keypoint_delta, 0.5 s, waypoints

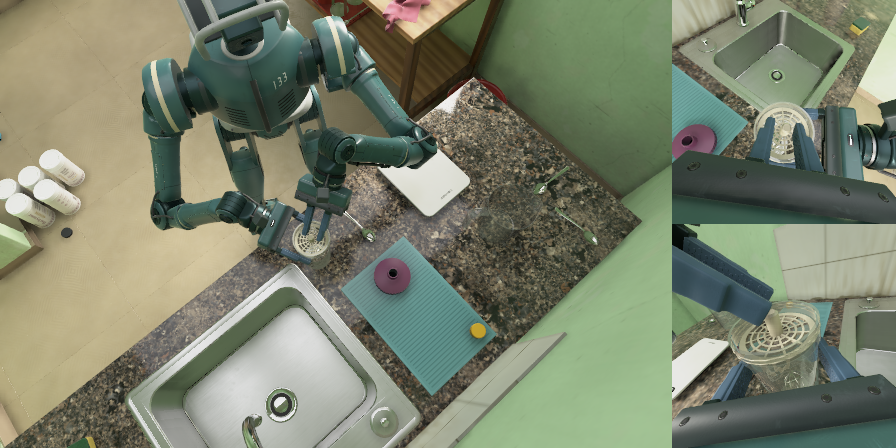R -98 1020 310, 89 27 -36, -38 1 -93, 78. L -90 949 316, -28 71 -64, -91 0 40, 25. Base. Camera 2074, -4 94 33, 100 4 0

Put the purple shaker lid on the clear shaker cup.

R500500500495500487505499512 L571468460479533555552531520 B500500500
